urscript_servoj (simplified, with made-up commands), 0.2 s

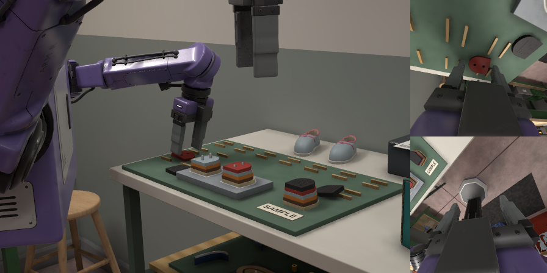R joints 153 42 62 106 96 120 -165, 393 -159 1178, 0 0 -100, 0 -100 0, 94. L joints 156 100 26 113 -48 -139 21, 365 482 903, -19 12 -97, -76 -65 6, 62. Torso joints 707. Camera 219 -910 1274, 13 96 -24, 99 -15 -4
right: servoj([2.6722, 0.7247, 1.0841, 1.8434, 1.6834, 2.0867, -2.8858])
right: rq_move(0)
left: servoj([2.7250, 1.7469, 0.4624, 1.9745, -0.8395, -2.4218, 0.3606])
left: rq_move(86)
set_torso([0.707])

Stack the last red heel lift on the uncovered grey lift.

right: servoj([2.6738, 0.7234, 1.0839, 1.8404, 1.6833, 2.0897, -2.8889])
left: servoj([2.6461, 1.7515, 0.5062, 1.9784, -0.8987, -2.3574, 0.3108])
set_torso([0.706])
